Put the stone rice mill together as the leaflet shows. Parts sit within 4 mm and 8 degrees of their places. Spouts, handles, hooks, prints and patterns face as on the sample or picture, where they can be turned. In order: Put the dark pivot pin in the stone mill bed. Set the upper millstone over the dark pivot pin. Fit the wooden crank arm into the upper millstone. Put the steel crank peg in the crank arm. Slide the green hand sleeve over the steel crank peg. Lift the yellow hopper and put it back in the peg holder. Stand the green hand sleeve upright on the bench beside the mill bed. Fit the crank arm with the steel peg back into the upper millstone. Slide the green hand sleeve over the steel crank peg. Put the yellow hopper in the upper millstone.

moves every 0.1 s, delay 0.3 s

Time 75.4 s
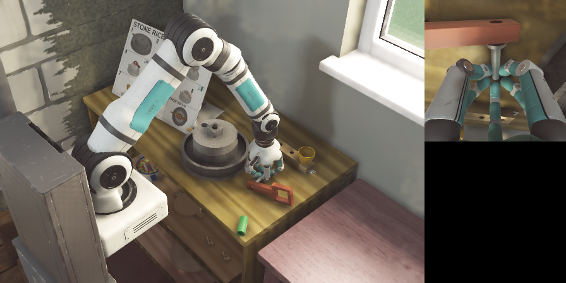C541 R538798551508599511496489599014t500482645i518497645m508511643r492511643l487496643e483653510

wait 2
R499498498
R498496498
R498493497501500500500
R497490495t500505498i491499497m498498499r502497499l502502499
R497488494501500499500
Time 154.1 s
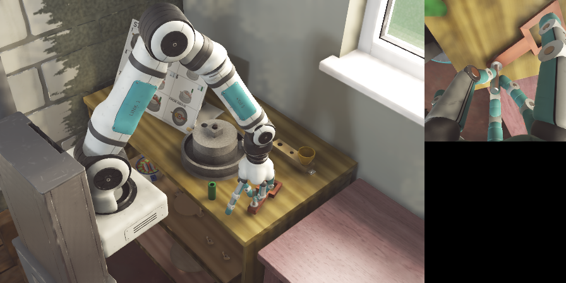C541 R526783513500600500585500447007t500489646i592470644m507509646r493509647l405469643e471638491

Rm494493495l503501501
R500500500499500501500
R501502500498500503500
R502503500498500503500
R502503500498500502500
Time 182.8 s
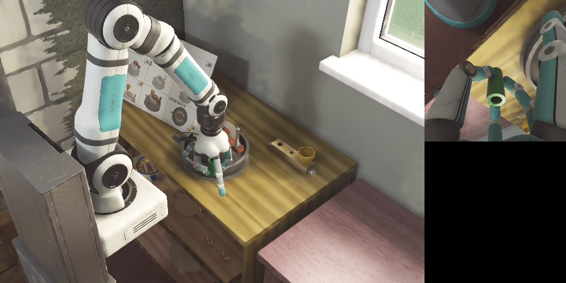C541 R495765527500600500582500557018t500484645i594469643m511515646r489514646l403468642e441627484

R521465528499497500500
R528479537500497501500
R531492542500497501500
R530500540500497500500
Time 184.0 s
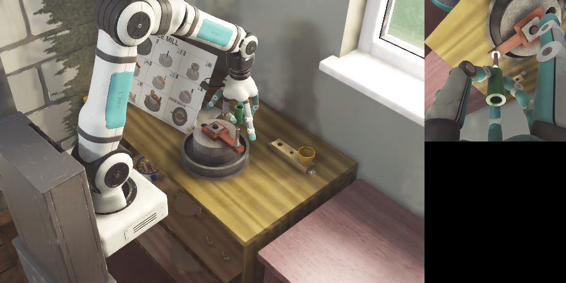C541 R514743554500600500577500564018t500484645i593470644m511515646r489514646l403468642e450630493

R499507498
R499508498
R500508498
R500506499
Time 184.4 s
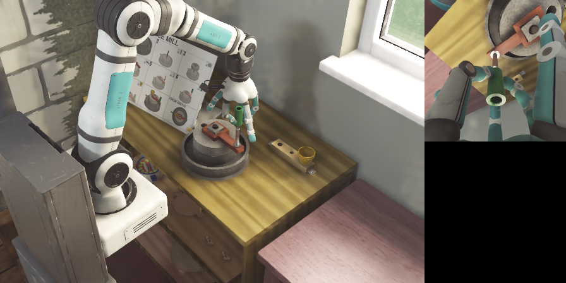C541 R514746554501600501577499564018t500484645i593470644m511515646r489514646l403468642e450630493

R500504499
R500502498
R500502498
hold
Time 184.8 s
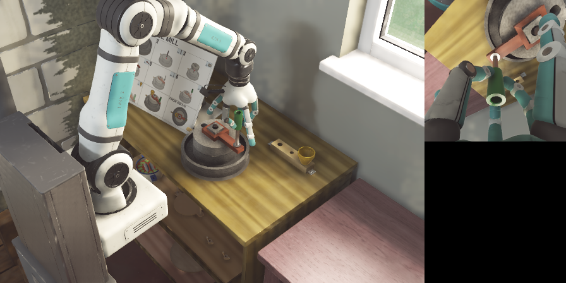C541 R514748554501600501577499564018t500484645i593470644m511515646r489514646l403468642e451631494

hold
hold
R499502498
R499505498
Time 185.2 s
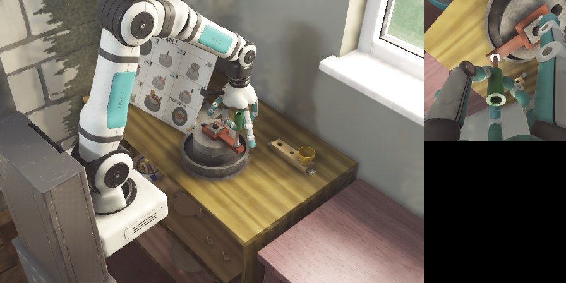C541 R515749554501600501577498564018t500484645i593470644m511515646r489514646l403468642e451631495

R499509499
R499513499
R500516499
R500517499
R499517499
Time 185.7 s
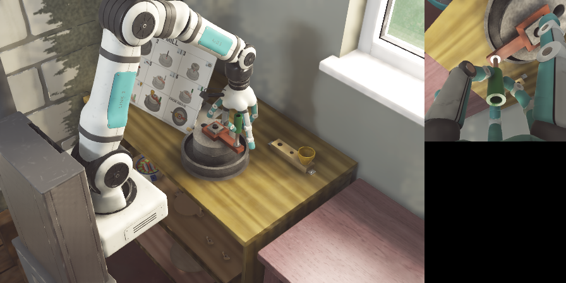C541 R514753554501600501577499564018t500484645i593470644m511515646r489514646l403468642e453632496

R499516499
R499513498
R500509498
R500505499
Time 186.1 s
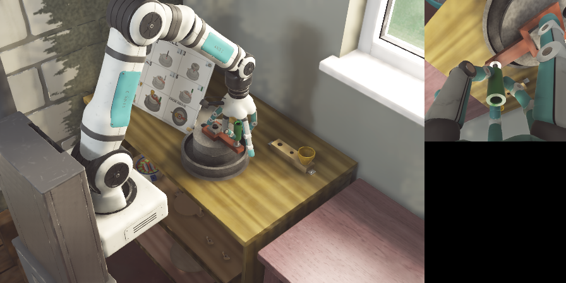C541 R514761554501600501577499564018t500484645i593470644m511515646r489514646l403468642e456634499

R499503499t500508496m494494496r506494496
hold
hold
R500499499
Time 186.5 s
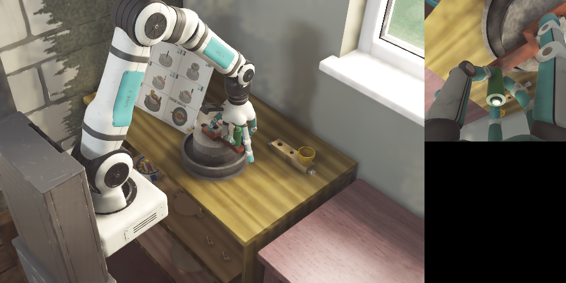C541 R514765554501600501577499564018t500484645i593470644m511515646r489514646l403468642e458634501

hold
Rt500506497m496496497r505495497l498500499
R500499499500501500500t500502499m499498499r502498499l499500500
R500499499500502500500t500499500m500501500r500501500
hold
R500499498500501500500t500499500m500501500r499501500l501500500
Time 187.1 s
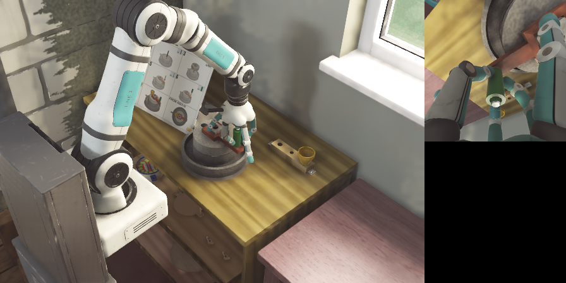C541 R514765554501600501577498564019t500484646i593470644m511515646r489514646l403468642e458634501

R499499498500502500500m501501500l501500501
R499499499500502500500t500497500i501500499m502503500r498502500
R500500499500502500500m502502500l501500501
R500500499500502500500m501501500l499500499
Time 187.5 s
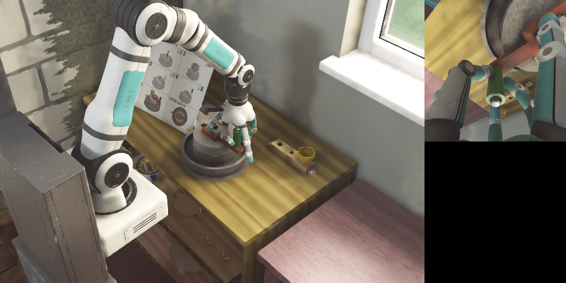C541 R514765554501600501579499562022t500482646i593470644m511516646r488516646l404469642e458634501

Rt500498500i510497494r499501500l491497494
Rt500498500i513496491r500501500l490497493
Ri512496492m501501500r500501500l491497493
Ri508497493l490497492
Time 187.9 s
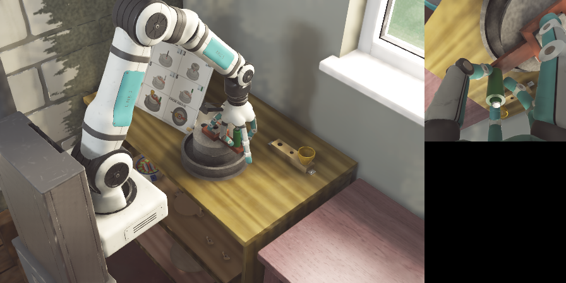C541 R514765554501600501580499559027t500479646i594470643m513518646r487517646l403468642e458635501

Rt500497500i507497494m502502500r499502500l491497492
R500498499t500494500i505498495m503504500r496505500
Rt500491500m505507500r495507500
R500496499t500490500i501500499m506509500r493509500l497499497
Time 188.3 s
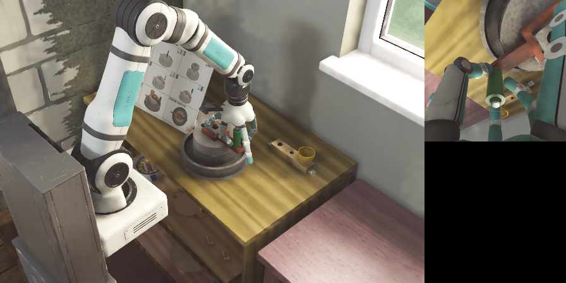C541 R514765554501600501581499559030t500477646i608465634m514519646r487518646l393465634e458634501

R500493498t500489501i504499496m507510501r493510501
R500488498t500489501i504499496m507510501r493510501
R499481498t500489500m507510500r493510500
R499467499t500489500i504499496m507509500r493510500
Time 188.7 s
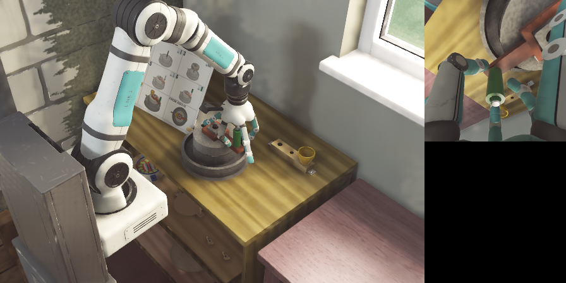C541 R514764554501600501580499559049t500467646i609464632m519526646r481526646l389464631e457634500

R502456499t500490500i504499496m506509500r494509500
R515458501r496506500
R530468502500499500500
R543485504500497501500m501501500
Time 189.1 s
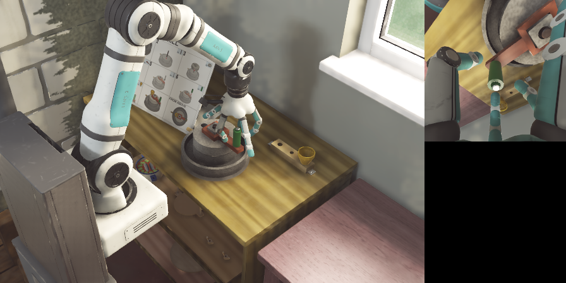C541 R514753554501600501580499559077t500453647i610464632m527538647r473538647l388464630e451631495

R550498505500497501500
R554504505500497500500
R554504505500496499500
R553506505500496499500
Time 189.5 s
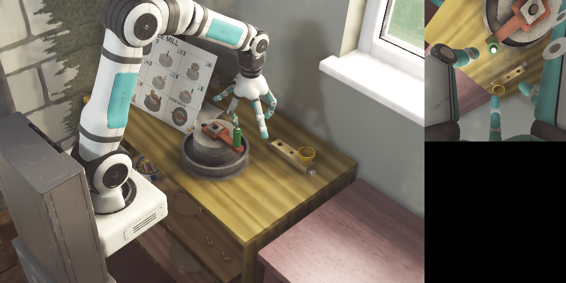C541 R528742555500600501579499561087t500449647i611464631m530542647r470542647l388464630e460634498

R551509505500497499500
R548517504500497499500
R543526503500496500500
R533537503500496500500
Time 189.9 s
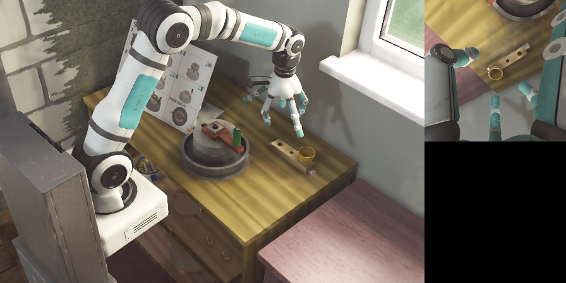C541 R549744558500600501576500565087t500448647i611464631m530542647r470542647l388464630e472642503

R522545502500497499500
R511548501500498499500
R503547500500498499500
R500537500
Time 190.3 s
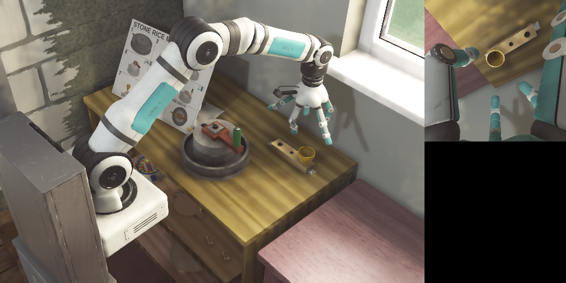C541 R569758559499600500572501570087t500448647i611464631m530542647r470542647l388464630e489660510

R499525499
R499512499
hold
hold
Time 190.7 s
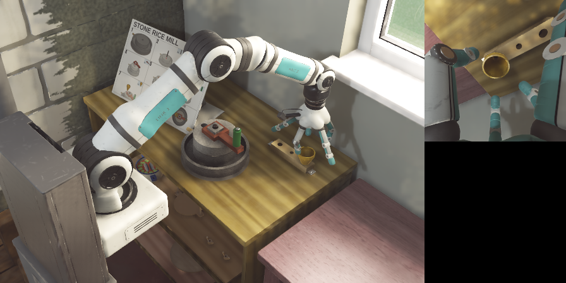C541 R571777560500600500570500571087t500448647i611464631m530542647r470542647l388464630e494667513

hold
hold
hold
R499499500
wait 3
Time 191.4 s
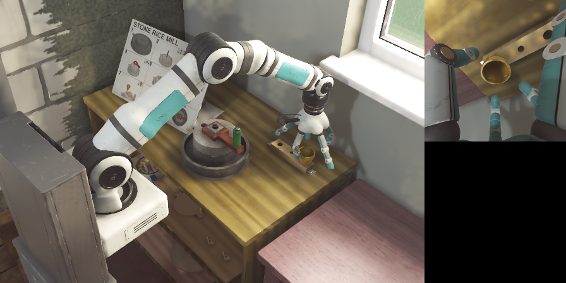C541 R571779560500600500570500571087t500448647i611464631m530542647r470542647l388464630e494667513

R499502499t500504500i502499498m498497500r502497500l499500499
R499505499t500507500m496494500r504494500
R500509500t500510500m494492500r506491500
R500511500t500511500m493491500r507490500
R499509499t500511500m493490500r507490500
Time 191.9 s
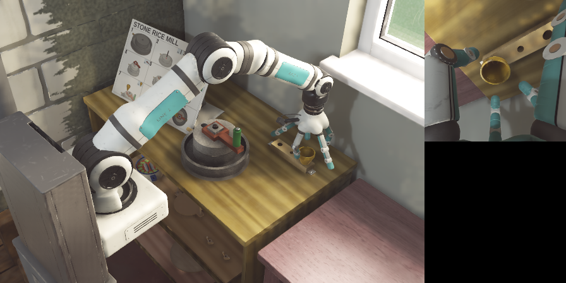C541 R571779560500600500570500571086t500449647i611464631m530541647r470542647l388464630e494667513

R499505499t500511500m493490500r507490500
R500502499t500503499m498497499r502497499
R500499499t500507498i499500500m496495498r504494498l501500500
R499491499t500512495i497501503m495493496r506492496l503501503
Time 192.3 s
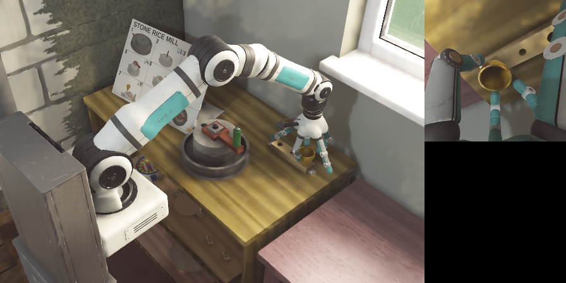C541 R571784560500600500570500571061t500462647i611464631m523532647r477531647l389464631e495670514

R499481499t500514495i494502505m494491496r507490496l505502505
R499472500i494502504m493491496r507490495l505502504
R497465501i495502504l505502504
R488459507500498500500i494502504l504501503
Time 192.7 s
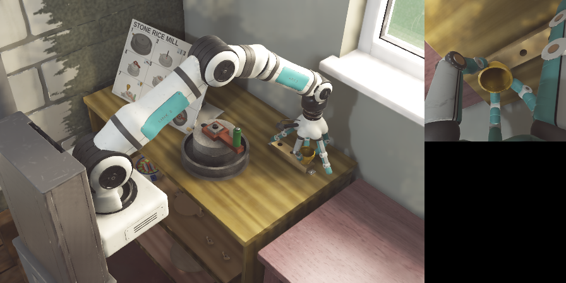C541 R571782560500600500570500571050t500468646i607465634m520527646r480527647l393465634e494668514

R478458513500497500500i494502504r507491496
R467467521500497500500
R458479526500497500500i495501503l501500500
R455486529500496501500i495501503
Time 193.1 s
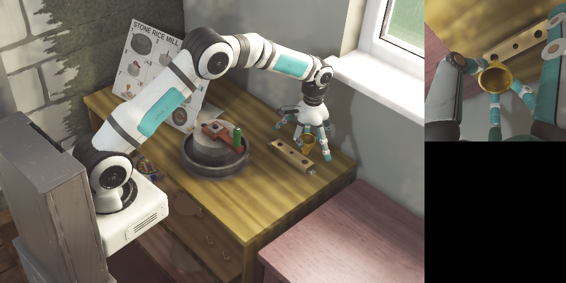C541 R569769561500600500569500572049t500468646i602467638m519527646r480527646l399467639e490662512

R455488529500496501500
R454488529500496500500l504501502
R454487529500496500500r508491496l506502503
R454487528500497501500
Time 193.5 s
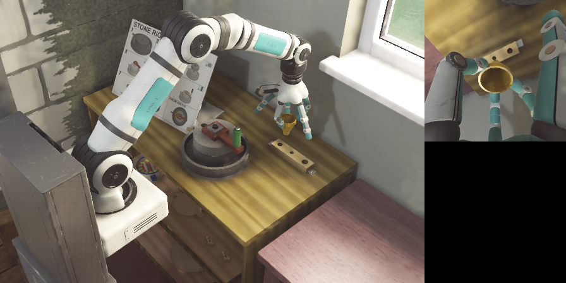C541 R550758574500600500565500576049t500468646i595469643m519527646r480527646l401468640e477652515

R454489526501497501500l505502503
R451490521501496500500l505502503
R449490513500496500500
R448492501500496501500
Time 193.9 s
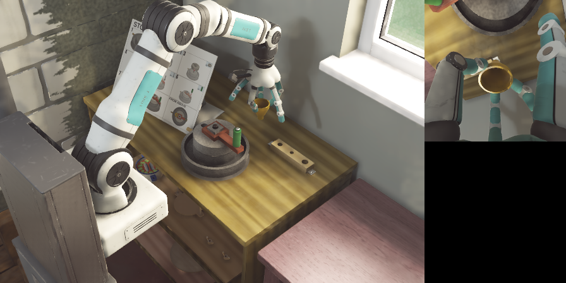C541 R530753588500600500561500579049t500468646i593469644m520527646r481527646l406469643e467647518

R448496491500496501500
R451499482
R456500477500498501500
R467503480
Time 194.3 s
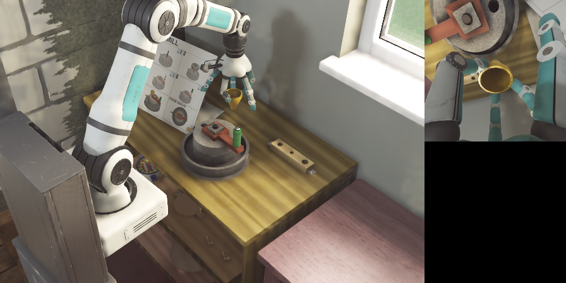C541 R507750592500600500556500583049t500468646i593469644m520527646r481527646l410471645e455640515

R480506487
R491505494
hold
R500499498
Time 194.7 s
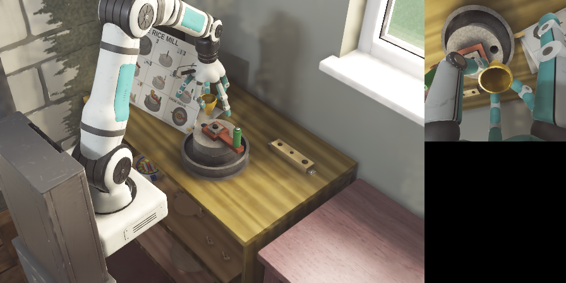C541 R490751584500600500554500584049t500468646i593469644m520527646r481527646l411471645e448634508

R500499498
hold
hold
R500503498
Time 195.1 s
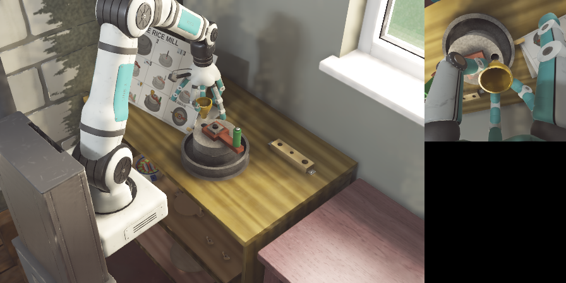C541 R489752584500600500554500584049t500468646i593469644m520527646r481527646l411471645e448634508

R501507498
R501512498
R500514498
R500512498
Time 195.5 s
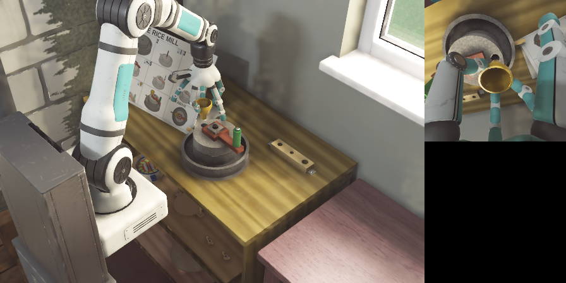C541 R489754584500600500554501584049t500468646i593469644m520527646r481527646l411471645e448635509

R500509499
R500506499
R500505498
R500506498
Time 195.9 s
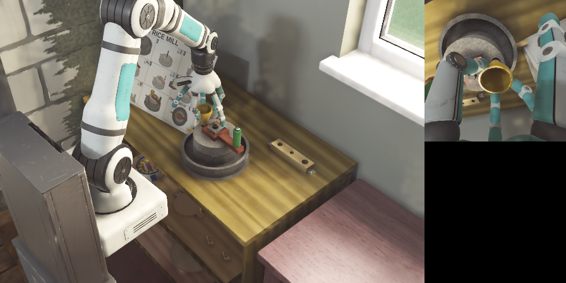C541 R489760584500600500554500584049t500468646i593469644m520527646r481527646l411471645e450636511

R500506499
R500506499
R500505499
R500503499
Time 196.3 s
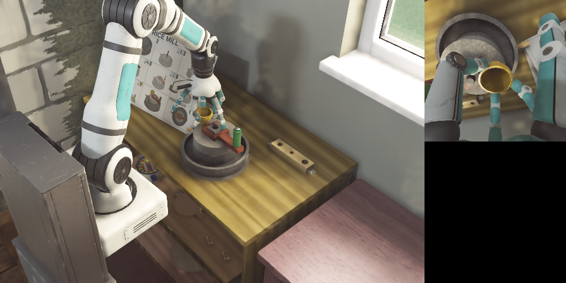C541 R489763584500600500554501584049t500468646i593469644m520527646r481527646l411471645e451637513

R500501499
hold
hold
hold
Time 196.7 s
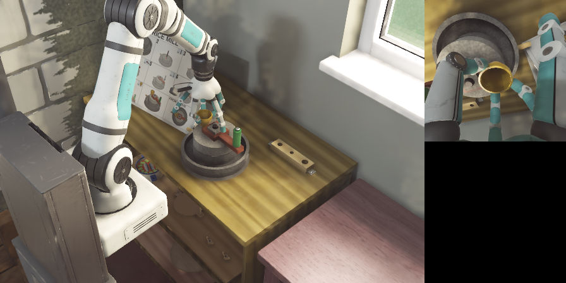C541 R489765584500600500554500584049t500468646i593469644m520527646r481527646l411471645e451638514

Rm492492497
hold
R501499498
hold
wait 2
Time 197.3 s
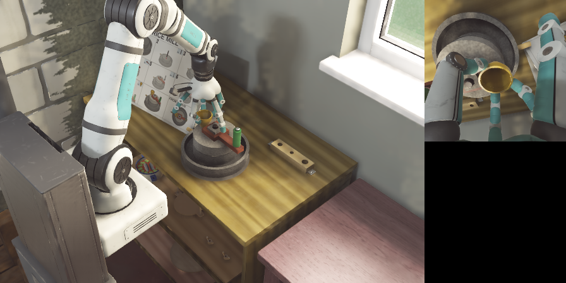C541 R489765584500600500554500584049t500468646i593469644m519527646r481527646l411471645e451638514

R500499498500499500500t500506498m496496498r504495498
Rt500501500m500499500r501500500
R500499499500498500500t500499500m500501500r500501500
Rm500501500r500501500
R500499499500498500500t500499500m500501500r500501500
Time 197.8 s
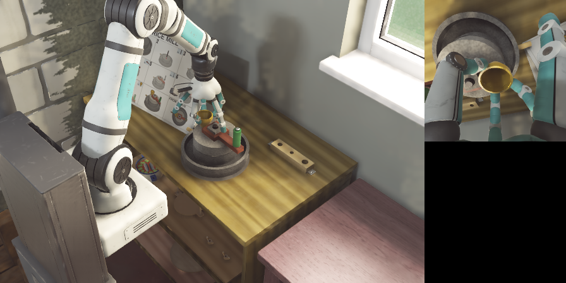C541 R489765583500600500553501585050t500468646i593469644m519527647r480527646l411471645e451638514

R500499498500498500500m501501500r499501500
R500499498500498500500t500495500i501500499m503504500r497504500l498499499
R500497499t500491500i510497493m505506500r495506500l488496493
R500488499501499500500t500489500i515495490m506508500r494508500l487496492
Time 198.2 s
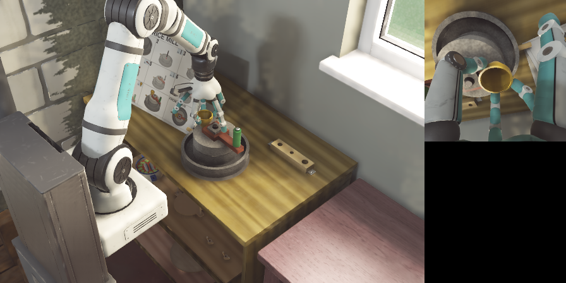C541 R489765584500600499550501586053t500466647i593469644m520529647r479529647l411471645e451638514

R499478497t500491500i513496491m506507500r495507500l487496492
R497466488i510497492l488496491
R496460479t500497500l490497492
R494461470i506498494l495498495
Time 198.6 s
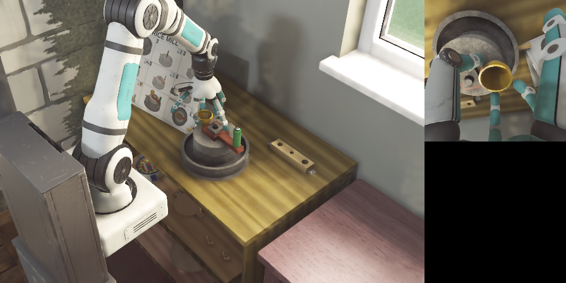C541 R489763584500600500549500587068t500458647i601467639m524534647r475534647l402468641e451637513

R493468464i506498494
R494476468i506498494l496499496
R496484478i504499496l496499497
R498492488
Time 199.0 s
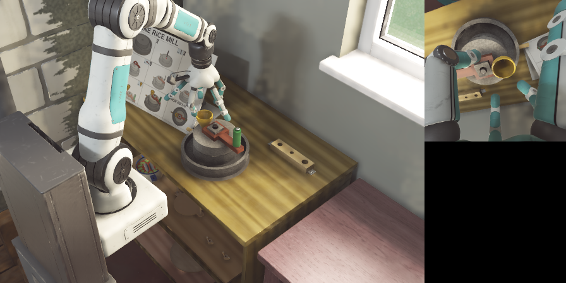C541 R487747576500600501549500587079t500452647i608465634m528539647r472538647l392465633e444631500

Ri504499496
R500499499i504499496l497499497
hold
hold
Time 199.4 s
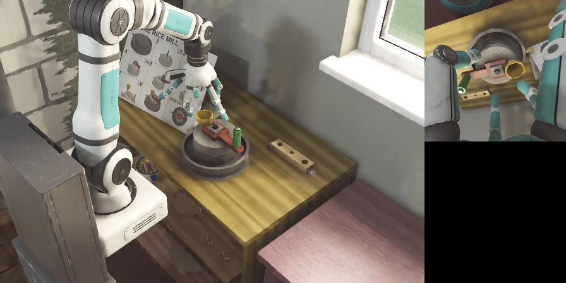C541 R485740566500600500549500587079t500452647i609465633m528539647r472538647l390464632e439627489

hold
hold
hold
hold
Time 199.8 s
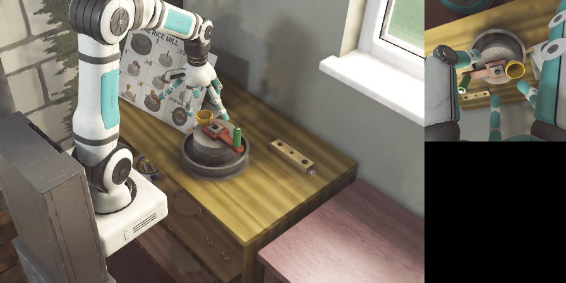C541 R485740566500600500549500587079t500452647i609465633m528539647r472538647l387464629e439627490

hold
hold
hold
hold
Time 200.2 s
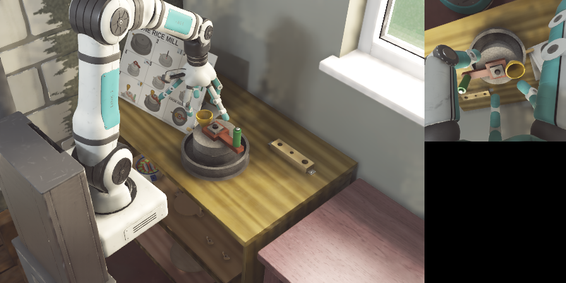C541 R485740566500600500549500587079t500452647i609465633m528539647r472538647l387464629e439627490

hold
hold
hold
hold
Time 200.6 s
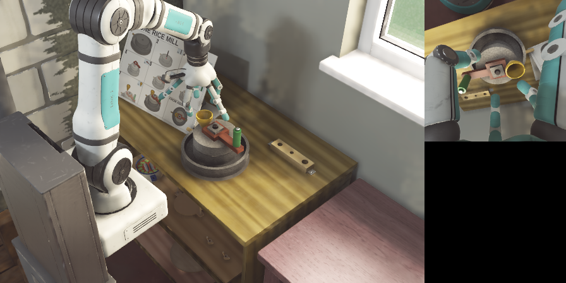C541 R485740566500600500549500587079t500452647i609465633m528539647r472538647l387464629e439627490

done
